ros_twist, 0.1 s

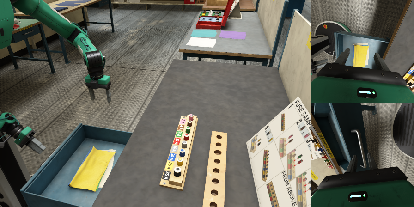R 176 12 759, 73 -2 -69, -69 3 -73, 32. L 426 229 951, 1 0 -100, 100 -4 1, 78. Base. Camera 940 -680 1555, -21 82 -54, 97 23 -3

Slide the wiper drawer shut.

right_twist: {linear: {x: 0.000, y: 0.000, z: 0.000}, angular: {x: 0.00, y: 0.00, z: 0.00}}
right_gripper: {position: 0.032}
left_twist: {linear: {x: 0.001, y: 0.001, z: 0.003}, angular: {x: 0.00, y: 0.00, z: 0.00}}
left_gripper: {position: 0.078}
cmd_vel: {linear: {x: 0.000, y: 0.000}, angular: {z: 0.00}}
